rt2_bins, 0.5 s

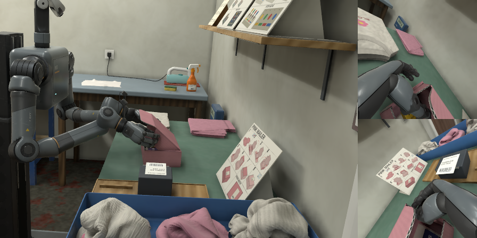R 565 -115 139, 79 52 -31, 47 -85 -24, 2, tips 17 36 124, 24 53 124, 6 56 125, -13 56 121. L 536 117 131, 82 -48 -30, -42 -87 25, 82, tips 17 3 124, 28 -95 125, 6 -96 124, -17 -96 121. Base. Camera 636 -1641 626, 1 97 -26, 100 1 8

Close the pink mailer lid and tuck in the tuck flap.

0 128 127 128 128 128 128 255 128 128 128 128 128 128 128 128 128 128 128 128 129 181 144 160 142 88 39 128 128 128 128 128 128 128 128 128 128 128 128 128 128 128
